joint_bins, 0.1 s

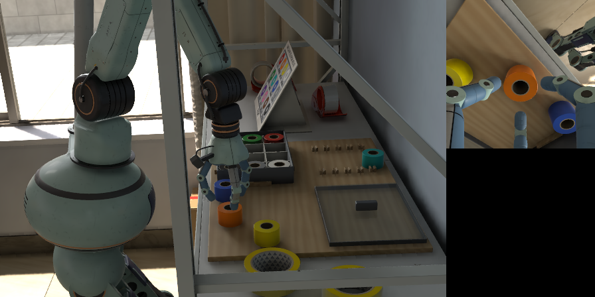R joints 54 16 122 9 39 -156, 224 -325 76, 0 0 -100, -9 100 0, 60, tips 0 -38 147, 33 20 146, -33 19 147. Torso joints 281. Base. Camera -1 -1599 736, 15 91 -39, 98 -19 -5

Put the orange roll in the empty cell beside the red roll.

128 131 129 129 124 127 109 128 128 128 128 128 128 128 128 128 128 128 128 128
